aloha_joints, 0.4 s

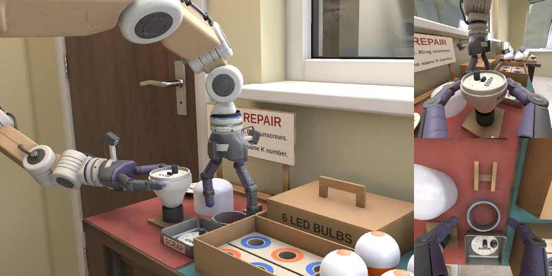R joints 96 7 -128 50 -62 26 -137, 510 -223 42, 0 0 -100, 10 -99 0, 93, tips 0 -55 146, 0 54 147. L joints 37 10 -85 76 21 4 130, 438 -125 93, 53 -85 0, -85 -53 0, 76, tips 0 48 146, 0 -44 146. Torso joints 478. Base. Camera -3 -913 361, 55 81 -21, 82 -57 -4
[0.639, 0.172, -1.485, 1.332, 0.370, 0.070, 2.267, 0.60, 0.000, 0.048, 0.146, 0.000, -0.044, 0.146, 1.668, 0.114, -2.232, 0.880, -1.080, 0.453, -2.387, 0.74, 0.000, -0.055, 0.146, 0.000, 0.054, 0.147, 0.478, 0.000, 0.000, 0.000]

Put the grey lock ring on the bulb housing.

[0.639, 0.172, -1.485, 1.332, 0.370, 0.070, 2.268, 0.48, 0.000, -0.004, 0.128, 0.000, 0.025, 0.108, 1.649, 0.110, -2.238, 0.867, -1.066, 0.448, -2.388, 0.64, 0.000, -0.044, 0.146, 0.000, 0.042, 0.147, 0.478, 0.000, 0.000, 0.000]
